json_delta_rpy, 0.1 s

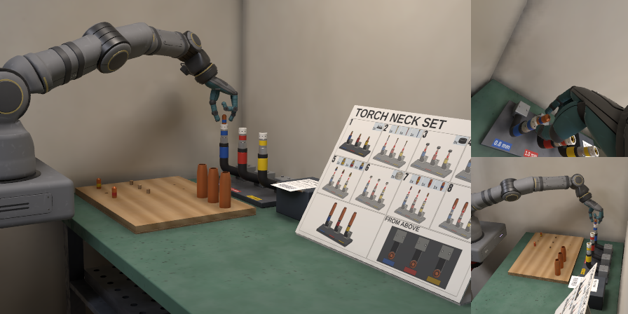R 677 194 195, 0 0 -100, 96 -29 0, 13, tips 13 21 104, 13 57 105, 5 36 62. Base. Camera -169 -1265 396, 51 84 -18, 86 -52 1

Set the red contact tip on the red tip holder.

{"arm": {"position": {"x": -3.4, "y": -0.3, "z": 11.5}, "rotation": {"roll": 0.0, "pitch": 0.0, "yaw": -0.3}, "grip": 0.20}}
